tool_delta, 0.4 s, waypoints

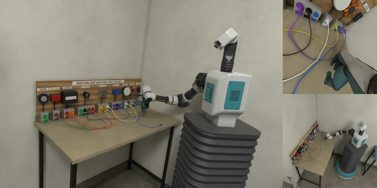R 79 499 1487, 14 98 -10, -12 12 98, 9, tips 17 29 106, 18 64 108, 6 43 74, -10 40 66, -21 39 59. Base. Camera 555, 3 22 97, 99 -12 0

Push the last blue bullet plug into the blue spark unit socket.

R451451522478478460501t500500500i500500500m500500500r500500500l500500499 B500500500
